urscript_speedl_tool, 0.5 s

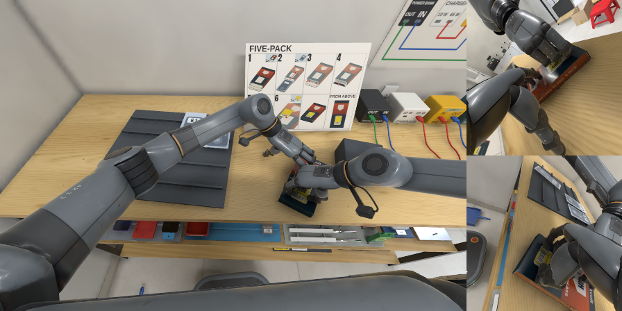R 200 507 237, 0 100 -3, -88 1 47, 12, tips 17 26 108, 26 67 109, 6 44 75, -13 40 67. L 176 511 358, 17 98 8, -85 11 52, 96, tips 17 28 115, 31 -121 115, 6 -120 116, -20 -122 112. Base. Head -4 53. Camera 534, 0 80 61, 100 0 0

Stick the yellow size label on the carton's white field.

speedl(in_tool([0.000, 0.000, 0.000, 0.00, 0.00, 0.00]), a=5) # right
rq_move(224) # right
set_thumb([0.000, 0.000, 0.000]) # right
set_index([0.000, 0.000, 0.000]) # right
set_middle([0.000, 0.000, 0.000]) # right
set_ring([0.000, 0.000, 0.000]) # right
speedl(in_tool([0.000, 0.000, 0.000, 0.00, 0.00, 0.00]), a=5) # left
rq_move(0) # left
set_thumb([0.000, 0.000, 0.000]) # left
set_index([0.000, 0.001, -0.003]) # left
set_middle([0.000, -0.003, -0.001]) # left
set_ring([0.000, 0.000, 0.000]) # left
set_base([0.000, 0.000, 0.000])
set_head([0.00, 0.00])
